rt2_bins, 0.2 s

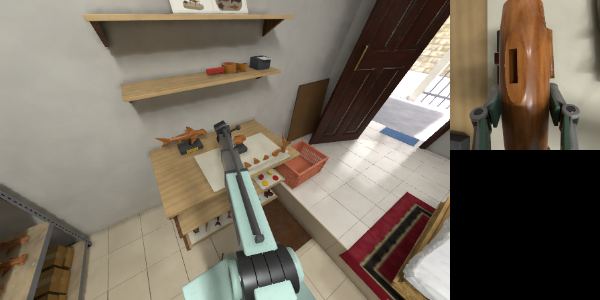R 760 -330 181, 23 -50 -84, -97 -1 -26, 53. Base. Camera 28 130 877, 65 -36 -67, -48 -88 0

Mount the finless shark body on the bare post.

0 149 110 130 128 128 128 140 128 128 128
